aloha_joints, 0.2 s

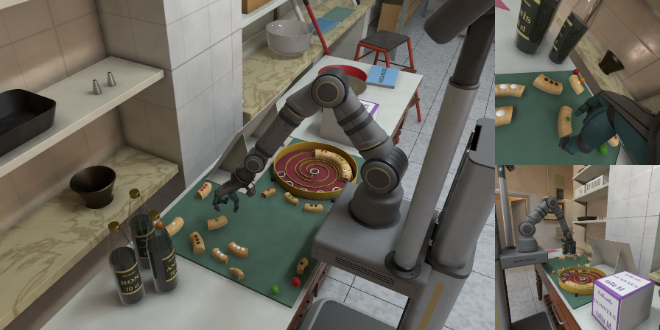R joints 3 35 16 116 -5 -2 -9, 490 122 94, -8 1 -100, 93 36 -7, 28, tips 13 11 104, 13 67 105, 5 36 62. Torso joints 581. Base. Camera -64 965 1045, 39 -69 -61, -87 -49 0
[0.057, 0.610, 0.278, 2.029, -0.081, -0.036, -0.151, 0.34, 0.013, 0.011, 0.104, 0.013, 0.067, 0.105, 0.005, 0.036, 0.062, 0.581, 0.000, 0.000, 0.000]

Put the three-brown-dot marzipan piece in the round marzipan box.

[-0.014, 0.773, 0.356, 1.804, -0.173, 0.069, -0.242, 0.34, 0.013, 0.011, 0.104, 0.013, 0.067, 0.105, 0.005, 0.036, 0.062, 0.581, 0.000, 0.000, 0.000]
